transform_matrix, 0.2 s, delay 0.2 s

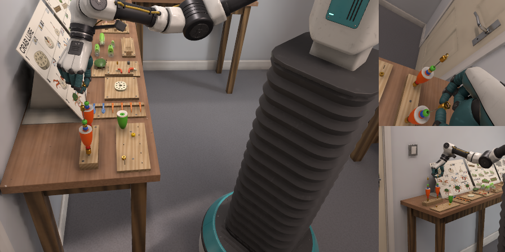R 569 -456 183, 0 0 -100, 81 59 0, 1, tips 18 35 106, 19 56 108, 6 44 63, -10 43 57, -22 42 51. Base. Camera 949 247 691, -61 -49 -62, -69 72 10
matrix: -0.587 0.809 -0.003 0.569 0.809 0.587 -0.005 -0.456 -0.002 -0.005 -1.000 0.183; gripper: 0.001; thumb: 0.018 0.035 0.106; index: 0.019 0.056 0.108; middle: 0.006 0.044 0.063; ring: -0.010 0.043 0.057; little: -0.022 0.042 0.051
base: 0.000 0.000 0.000

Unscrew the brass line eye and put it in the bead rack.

matrix: -0.762 0.647 -0.001 0.570 0.647 0.762 0.002 -0.455 0.002 0.001 -1.000 0.183; gripper: 0.000; thumb: 0.018 0.038 0.105; index: 0.020 0.051 0.106; middle: 0.006 0.045 0.064; ring: -0.011 0.043 0.056; little: -0.021 0.042 0.051
